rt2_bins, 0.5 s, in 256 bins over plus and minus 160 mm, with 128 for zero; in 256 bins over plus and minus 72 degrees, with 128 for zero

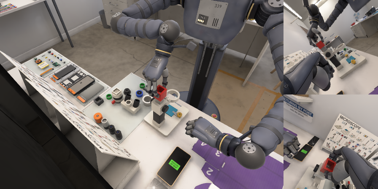R 555 0 257, 3 17 -99, 99 -12 1, 35, tips 16 20 124, 24 70 125, 7 71 125, -10 43 56, -22 42 51. L 572 167 146, -11 -49 -87, 18 85 -50, 0, tips 21 -44 80, 18 -47 124, 6 -44 74, -10 -40 66, -22 -39 60. Base. Camera 942 232 754, -50 -42 -75, -59 80 -5

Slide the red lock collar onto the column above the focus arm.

0 129 128 128 128 128 128 201 128 128 128 128 128 128 128 128 128 128 128 128 128 128 128 128 128 128 128 128 128 255 128 128 128 128 128 128 128 128 128 128 128 128 128 128 128 128 128 128
